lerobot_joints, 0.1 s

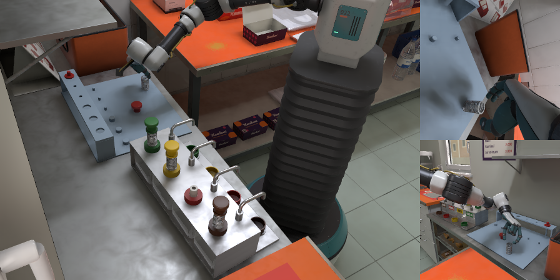R joints -20 71 73 47 -99 96, 127 -712 888, -43 25 -87, -48 -88 -1, 43, tips 15 18 124, 24 76 125, 6 76 125, -10 40 66, -21 39 60. Torso joints 395. Base. Camera 1414 -35 1834, -72 -21 -67, -34 94 7
{"j1.pos": -20.0, "j2.pos": 70.9, "j3.pos": 73.4, "j4.pos": 46.8, "j5.pos": -99.3, "j6.pos": 95.8, "grip.pos": 45, "thumb_x.pos": 15.1, "thumb_y.pos": 17.8, "thumb_z.pos": 123.9, "index_x.pos": 23.6, "index_y.pos": 76.4, "index_z.pos": 125.2, "middle_x.pos": 6.3, "middle_y.pos": 76.1, "middle_z.pos": 125.2, "ring_x.pos": -9.6, "ring_y.pos": 39.9, "ring_z.pos": 66.3, "little_x.pos": -21.2, "little_y.pos": 38.7, "little_z.pos": 59.6, "t1.pos": 395.1, "forward.pos": 0.0, "left.pos": 0.0, "turn_left.pos": 0.0}

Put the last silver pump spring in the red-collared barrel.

{"j1.pos": -18.8, "j2.pos": 69.7, "j3.pos": 72.7, "j4.pos": 44.8, "j5.pos": -100.3, "j6.pos": 95.0, "grip.pos": 45, "thumb_x.pos": 15.2, "thumb_y.pos": 17.6, "thumb_z.pos": 123.9, "index_x.pos": 23.6, "index_y.pos": 76.5, "index_z.pos": 125.2, "middle_x.pos": 6.3, "middle_y.pos": 76.2, "middle_z.pos": 125.1, "ring_x.pos": -9.7, "ring_y.pos": 40.0, "ring_z.pos": 66.5, "little_x.pos": -20.9, "little_y.pos": 38.8, "little_z.pos": 59.1, "t1.pos": 395.1, "forward.pos": -0.1, "left.pos": 0.1, "turn_left.pos": 0.0}
